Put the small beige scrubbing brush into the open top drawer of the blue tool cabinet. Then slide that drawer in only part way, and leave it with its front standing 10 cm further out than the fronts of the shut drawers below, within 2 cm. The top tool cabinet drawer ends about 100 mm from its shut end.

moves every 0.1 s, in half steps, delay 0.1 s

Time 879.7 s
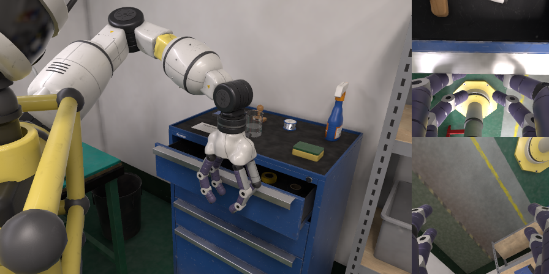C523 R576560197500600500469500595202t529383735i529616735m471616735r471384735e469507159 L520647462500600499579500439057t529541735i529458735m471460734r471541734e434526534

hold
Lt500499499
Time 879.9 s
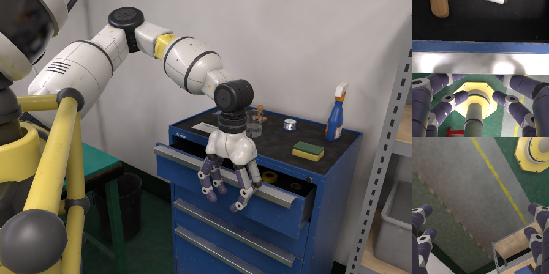C523 R576560197500600500469500595202t529383735i529616735m471616735r471384735e469507159 L521647463500600500579500439057t529541735i529459735m471460734r471541734e434526534

hold
L498500499i500501499
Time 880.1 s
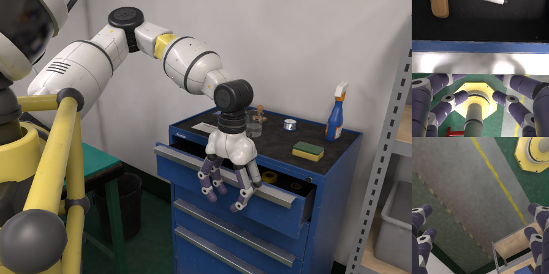C523 R576560197500600500469500595202t529383735i529616735m471616735r471384735e469507159 L521647463500600500579500439056t529541735i529459735m471460734r471541734e434526534

L493500491
L487498483
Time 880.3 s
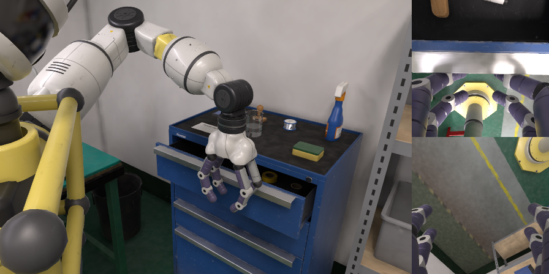C523 R576560197500600500469500595202t529383735i529616735m471616735r471384735e469507159 L521647463500600500579500439055t529540734i529460735m471460734r471541734e434526534

L478494471
L470490461t500507500i500493500m500493500r500506500e501490494
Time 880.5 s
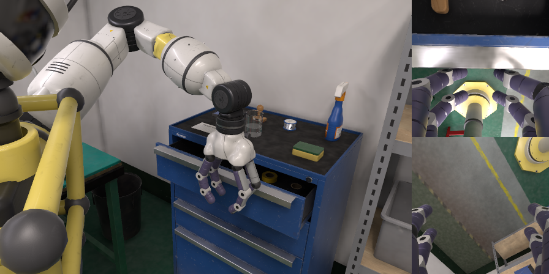C523 R576560197500600500469500595202t529383735i529616735m471616735r471384735e469507159 L519647460500600500579500439055t529540734i529460734m471460734r471541734e434526534

L467486457t500508500i500492500m500492500r500507500e501488494
L468480460t500505500i500494500m500494500e500486493
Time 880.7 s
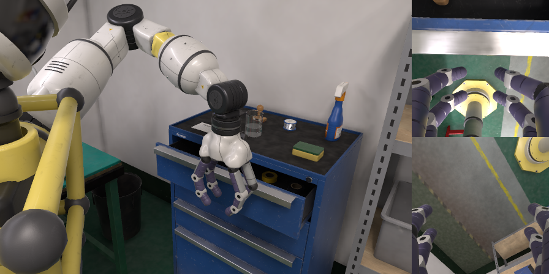C523 R576560197500600500469500595202t529383735i529616735m471616735r471384735e469507159 L515646456501600500580500439063t529545734i529456734m471456734r471544734e434524533

L471472462t500509500i500490500m500490500r500510500
L472468465t500506500i500494500m500494500r500507500
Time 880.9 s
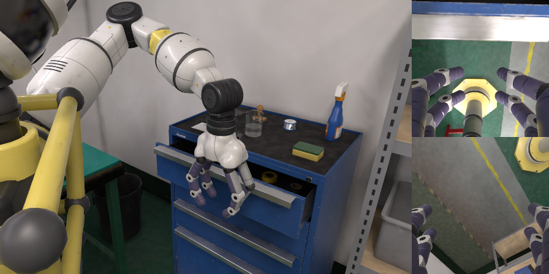C523 R576560197500600500469500595202t529383735i529616735m471616735r471384735e469507159 L512643452501600501580500439070t529548734i529452734m471452734r471548734e434522532

L476462470t500514500i500486500m500486500r500514500
L480456472t500505500i500494500m500494500r500506500
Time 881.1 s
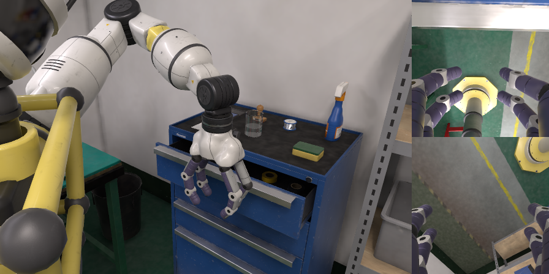C523 R576560197500600500469500595202t529383735i529616735m471616735r471384735e469507159 L509639448501600501580500439081t529554734i529447734m471447734r471554734e433520531

L482450475t500514500i500485500m500485500r500515500
L485448479t500505500i500494500m500494500r500506500e488482493
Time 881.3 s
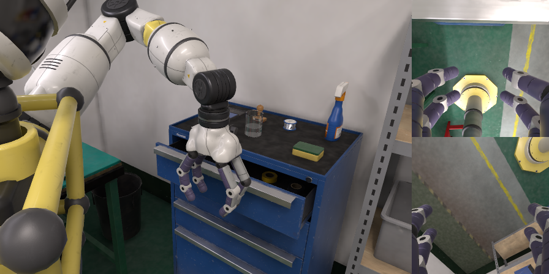C523 R576560197500600500469500595202t529383735i529616735m471616735r471384735e469507159 L507635445501600501579499439094t529560734i529440734m471440734r471560734e432517530

L489460484t500515500i500485500m500485500r500515500
L493474491t500511500i500488500m500488500r500512500
